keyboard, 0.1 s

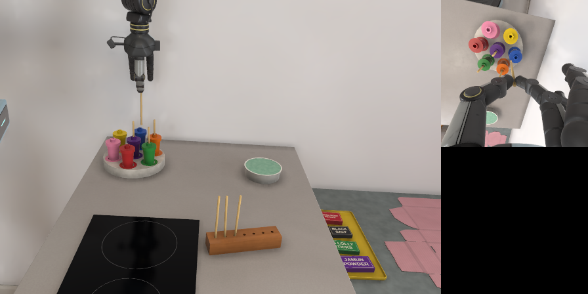R -243 412 1321, -1 100 5, -13 -5 99, 1, tips 0 -14 175, 30 94 176, 0 10 178, -30 95 176. Camera 687, 3 43 90, 100 -7 0

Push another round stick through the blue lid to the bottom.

> a1 f5 w2 x1
